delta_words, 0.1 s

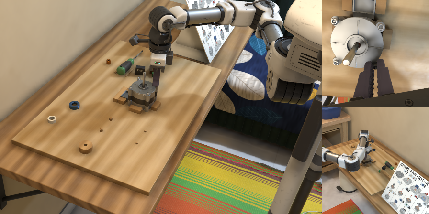R 59 799 1191, 0 100 0, 6 0 100, 8. Base. Camera 898, 6 60 80, 100 -9 0

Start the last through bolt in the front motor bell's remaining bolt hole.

R right 0 cw 6 close 8 B500500500
